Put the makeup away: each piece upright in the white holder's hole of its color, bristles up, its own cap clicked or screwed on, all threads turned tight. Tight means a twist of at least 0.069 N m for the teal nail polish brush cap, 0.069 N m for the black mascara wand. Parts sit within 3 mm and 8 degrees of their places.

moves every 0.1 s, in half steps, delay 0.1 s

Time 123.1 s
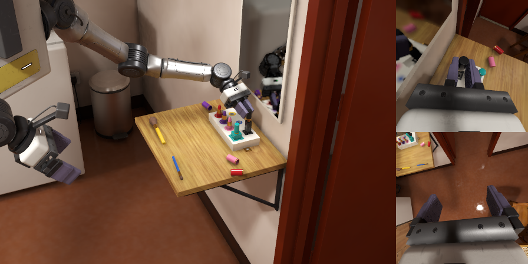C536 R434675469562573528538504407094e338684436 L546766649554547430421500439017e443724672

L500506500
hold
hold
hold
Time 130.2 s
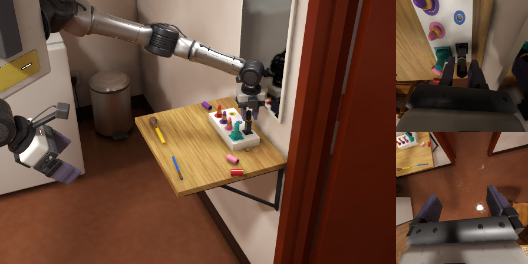C536 R434675469562573528538504407094e338684436 L547768649500600500599500516030e470699662

L500500500500398500500e499498502
L499500502500386500500
L501498503500384500500
L500500500500382500500
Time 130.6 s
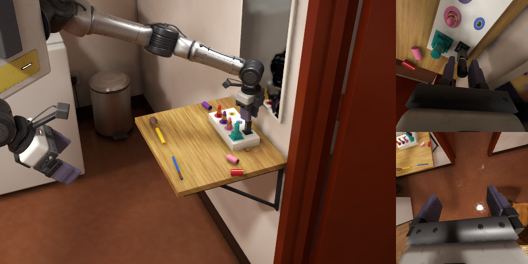C536 R434675469562573528538504407094e338684436 L547768649500600500564500577030e469699662

L499500497500382500500
L500500500500384500500
L499500502500384500500
L500500500500384500500
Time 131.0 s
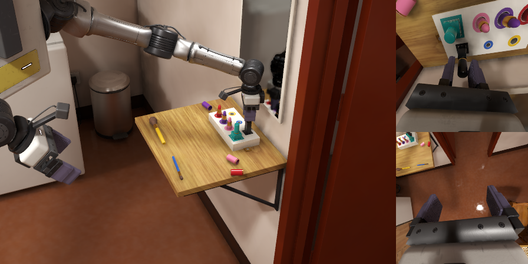C536 R434675469562573528538504407094e338684436 L547768649500600500485500599030e469701662

L501500498500382500500
L500502500500382500500e499502497
L499502502500384500500
L499500502500384500500
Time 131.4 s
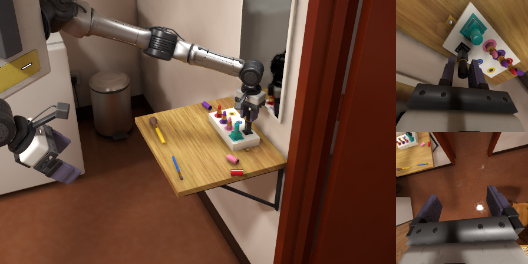C536 R434675469562573528538504407094e338684436 L547769649500600500416500555030e468702661

L500500500500384500500
L501500498500384500500
L501500498500408500500
L500500500500452500500
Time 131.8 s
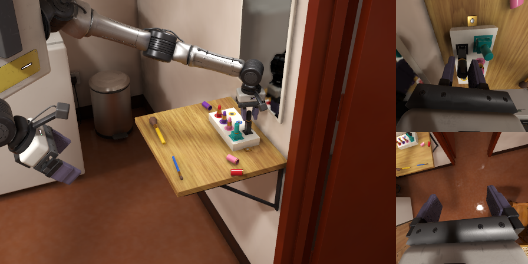C536 R434675469562573528538504407094e338684436 L547768649500600500403500476030e468704660

hold
hold
hold
L500500500500500500483
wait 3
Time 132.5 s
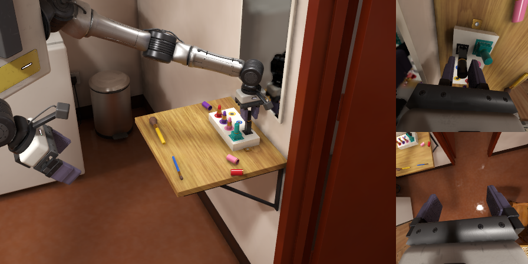C536 R434675469562573528538504407094e338684436 L547768649500600500407500464030e468704660

hold
hold
hold
hold
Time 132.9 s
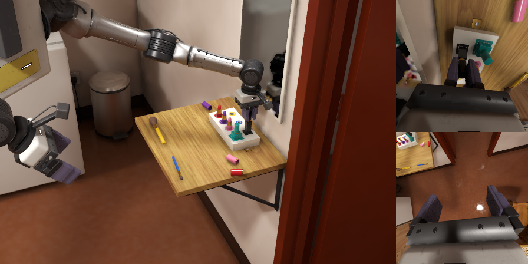C536 R434675469562573528538504407094e338684436 L547768649500600500407500464018e468704660

L500500500500526500500
L500500500500570500500
L500502500500604500500
L500502500500616500500e505488507
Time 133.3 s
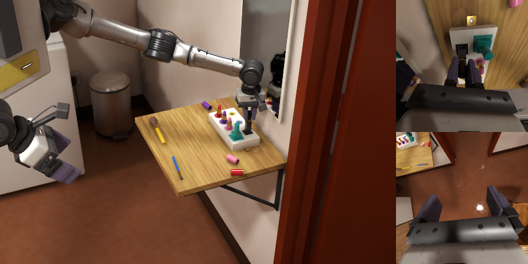C536 R434675469562573528538504407094e338684436 L547768649500600500400500496018e468704660

L500502500500616500500
L500502500500616500500
L500502500500616500500
L500500500498618499500
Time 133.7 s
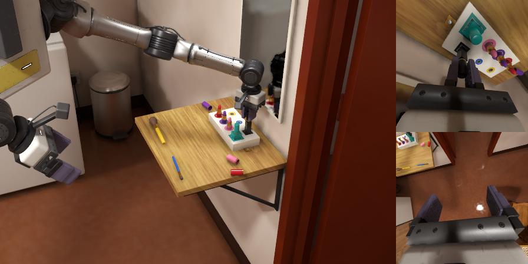C536 R434675469562573528538504407094e338684436 L546769649499600500430499571018e469702661

L501500498499618497500
L501500498501616498500
L503500499500616500500
L503500499500616500500
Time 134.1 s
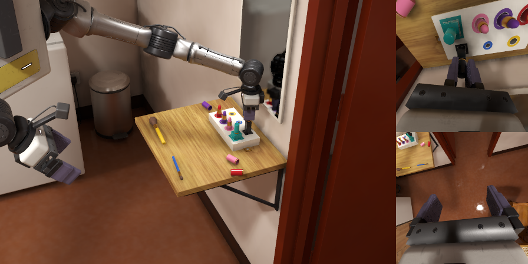C536 R434675469562573528538504407094e338684436 L546769649500600501506499600018e469701662

L501500498498618499500
L501500498498618499500
L501500498498616499500e504490505
L501500498498616499500
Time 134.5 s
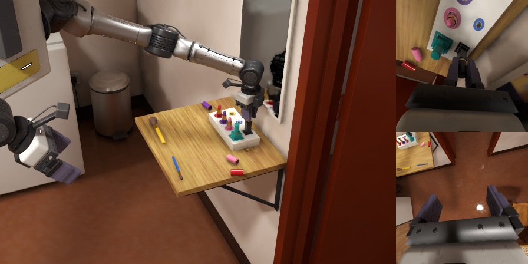C536 R434675469562573528538504407094e338684436 L546769649500600500572500569018e469700662

L501500498498592499500
L501500498498548499500
hold
hold
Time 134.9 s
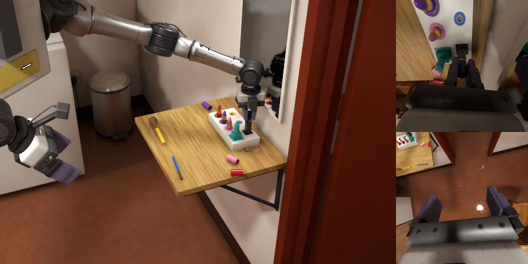C536 R434675469562573528538504407094e338684436 L546769649500600500599500514018e470699662

hold
L501500498500500500512
hold
hold
L501500498
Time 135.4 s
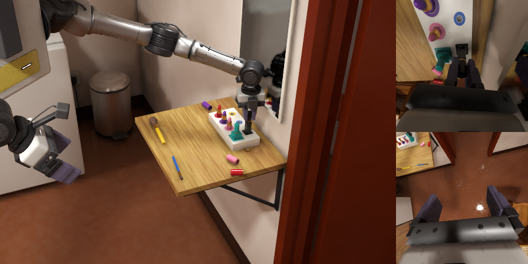C536 R434675469562573528538504407094e338684436 L547769649500600501599500514019e470699662

hold
hold
L499500502500474500500
L500500500500430500500
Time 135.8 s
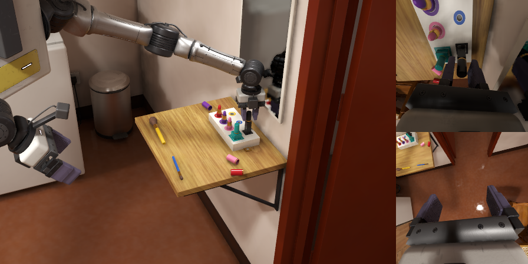C536 R434675469562573528538504407094e338684436 L547769649500600500599500514030e470699662

L500500500500396500500
L500500500500384500500
L500500500500384500500
L500500500500384500500
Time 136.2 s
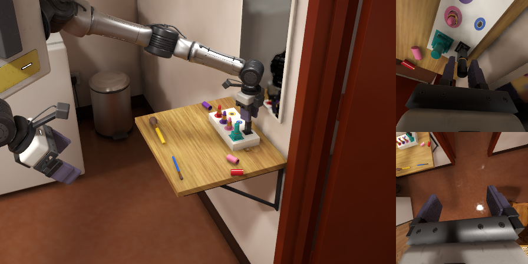C536 R434675469562573528538504407094e338684436 L547769649500600500564500577030e469700662

L500500500500384500500e500500500
L500500500500384500500
L502498501500384500500
L500500500500382500500
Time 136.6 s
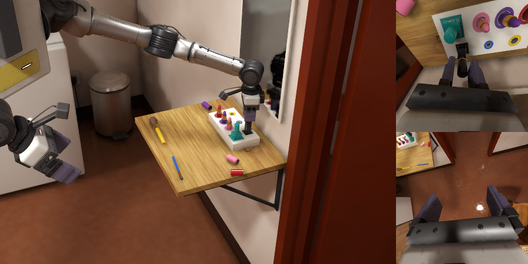C536 R434675469562573528538504407094e338684436 L547769649500600500485500599030e469700661

L498502499500382500500
L500500500500384500500
L500500500500384500500
L500500500500384500500e500502500
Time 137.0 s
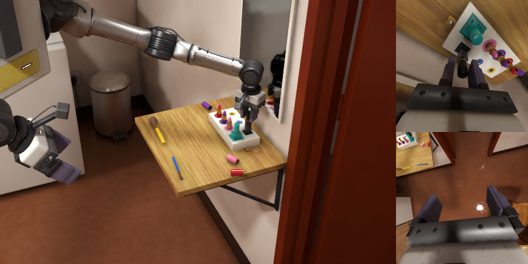C536 R434675469562573528538504407094e338684436 L547769649500600500417500555030e468702661

L500500500500384500500
L502498501500382500500
L500500500500408500500
L498502499500454500500
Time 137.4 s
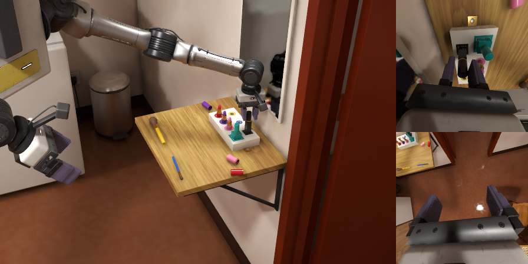C536 R434675469562573528538504407094e338684436 L547769649500600500403500476030e468703660

L498500499500488500500
L500500500
L500500500500500500500
hold
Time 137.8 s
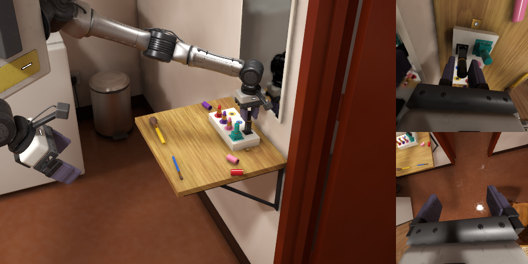C536 R434675469562573528538504407094e338684436 L547769649500600500406500465030e468704660

L500500500
L500500500500500500483
hold
L500500500
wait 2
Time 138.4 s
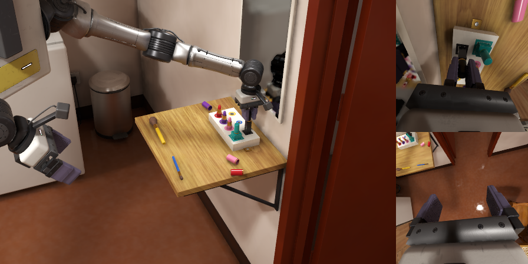C536 R434675469562573528538504407094e338684436 L547769649500600500406500465018e468704660

hold
L500500500500526500500
L500500500500570500500
L500502500500604500500
L500502500500614500500
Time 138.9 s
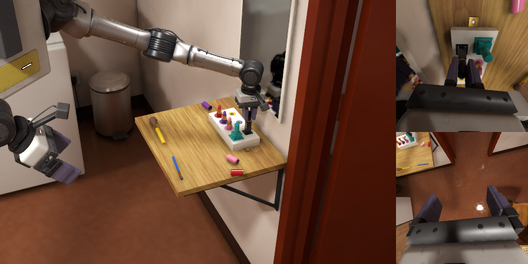C536 R434675469562573528538504407094e338684436 L547769649500600500403500477018e468703660

L501502498500616500500
L503502499500616500500
L503502499500616500500
L502502501498618499500e501490507
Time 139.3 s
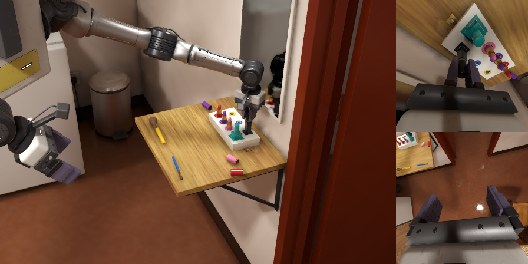C536 R434675469562573528538504407094e338684436 L546769649499600500423499564018e469702660

L500502500498618499500
L501502498499616497500
L501502498499616497500
L501500498498616499500
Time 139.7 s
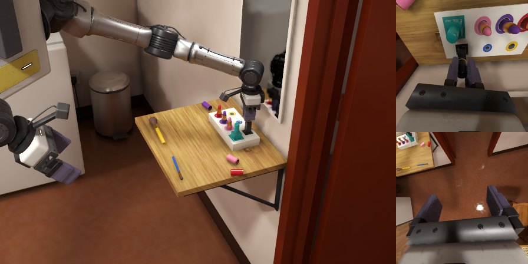C536 R434675469562573528538504407094e338684436 L546769649499600500496500600018e469701661

L503500499500616500500
L502500496500618500500
L501500498498618499500
L501500498498618499500
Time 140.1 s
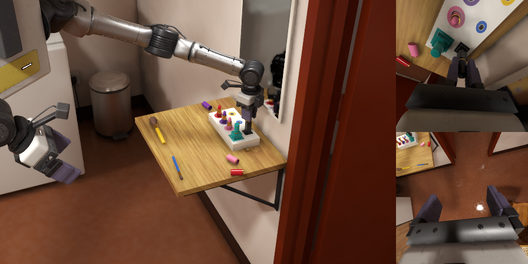C536 R434675469562573528538504407094e338684436 L546769649499600501564500577018e469700661

L501500498498592499500e503490504
L501500498498546499500
hold
hold
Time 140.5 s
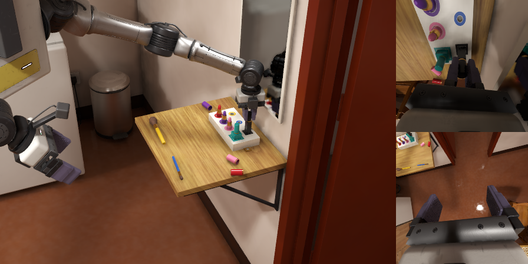C536 R434675469562573528538504407094e338684436 L547769649500600500599500515018e470698662

L501500498500500500500
hold
hold
L501500498498500499512
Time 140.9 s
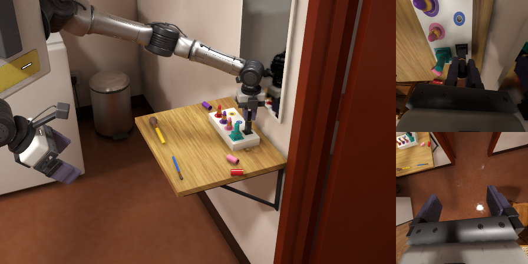C536 R434675469562573528538504407094e338684436 L547769649500600501599500514018e470698662

hold
hold
hold
hold
hold
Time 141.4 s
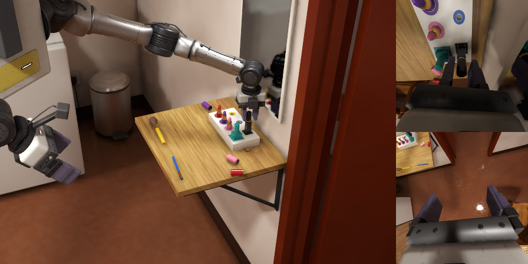C536 R434675469562573528538504407094e338684436 L547769648500600500599500514030e470698662

L499500502500474500500
L500500500500430500500
L500500500500398500500
L500500500500386500500
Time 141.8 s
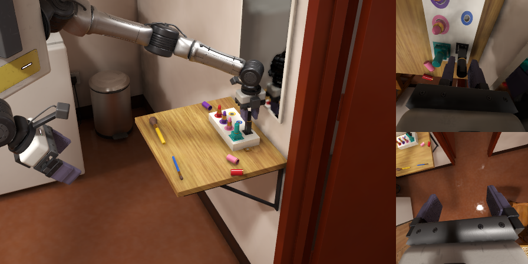C536 R434675469562573528538504407094e338684436 L547769649500600500590500545030e470699662

L500500500500384500500
L500500500500382500500
L500500500500382500500
L500500500500384500500e500502500
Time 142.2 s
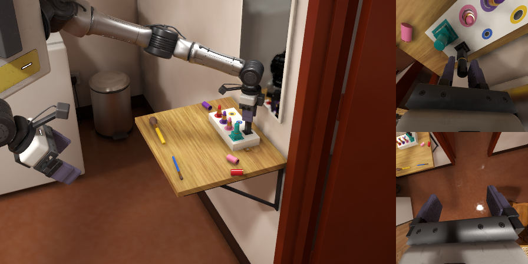C536 R434675469562573528538504407094e338684436 L547769649500600500527500596030e469700661

L500500500500384500500
L500500500500384500500
L498500499500384500500
L500500500500384500500
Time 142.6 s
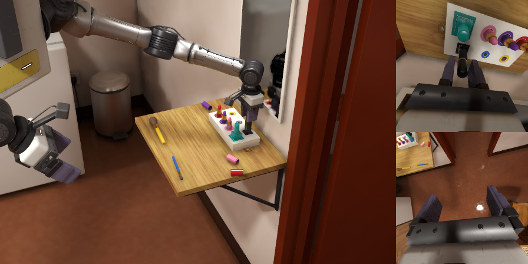C536 R434675469562573528538504407094e338684436 L547769649500600500446500584030e469701661

L500500500500382500500
L500502500500382500500
L500502500500384500500e498502499
L500500500500384500500
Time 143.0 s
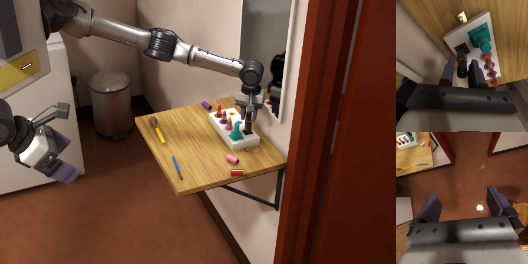C536 R434675469562573528538504407094e338684436 L547769649500600500401500516030e468703660

L502498501500408500500
L500500500500452500500
hold
hold
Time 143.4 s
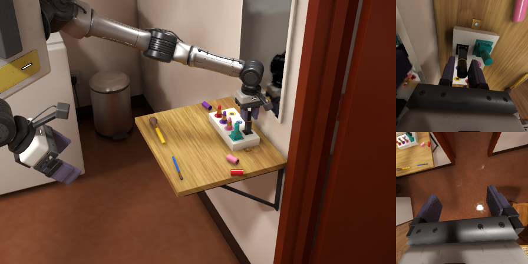C536 R434675469562573528538504407094e338684436 L547769649500600500407500464030e468704660

hold
L500500500500502500483
hold
L500500500500500500500
hold
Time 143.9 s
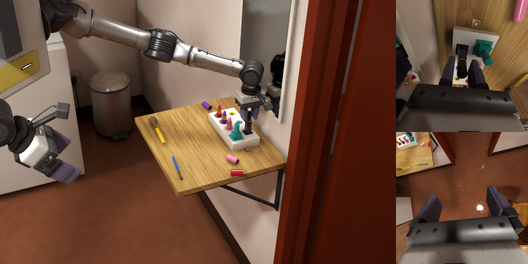C536 R434675469562573528538504407094e338684436 L547769649500600500406500465030e468704660

hold
hold
hold
hold
L500500500500526500500
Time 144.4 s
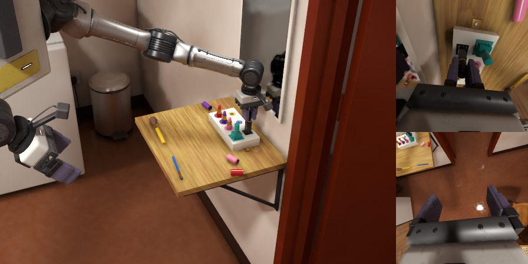C536 R434675469562573528538504407094e338684436 L547769649500600500406500465018e468704660

L500500500500570500500
L500500500500602500500
L501500498498614499500
L501500498498616499500
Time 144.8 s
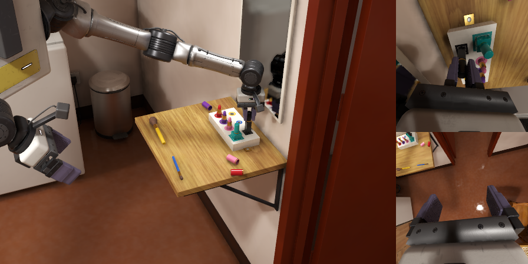C536 R434675469562573528538504407094e338684436 L547769649500600500400500506018e468703660

L501500498500618500500
L501500498500618500500
L501500498498618499500
L502500501498616499500e503488506
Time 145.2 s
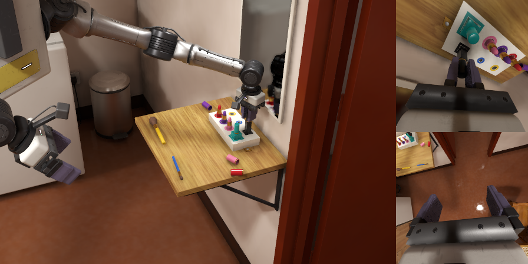C536 R434675469562573528538504407094e338684436 L546769649499600501430499572018e469702660

L501500498498616499500
L501500498500616500500
L501500498500616500500
L501500498498618499500
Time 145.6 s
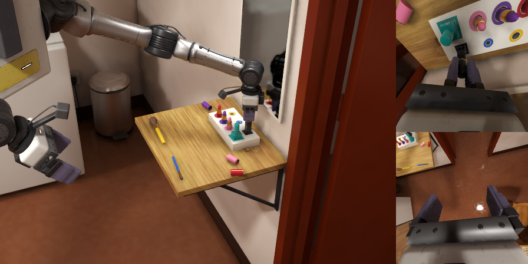C536 R434675469562573528538504407094e338684436 L546769649500600500517500599018e469700661

L501500498498618499500
L501500498498610499500
L501500498500598500500
L499500502500576500500
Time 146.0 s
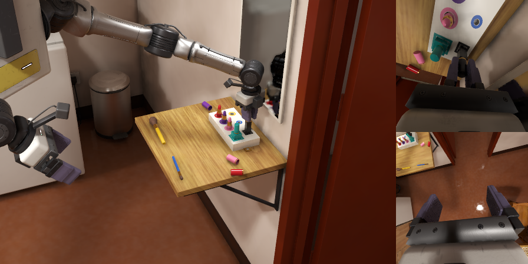C536 R434675469562573528538504407094e338684436 L547769648500600500584500555018e469700662

L498500504500554500500
L501500503500532500500
L502500501500516500500
hold
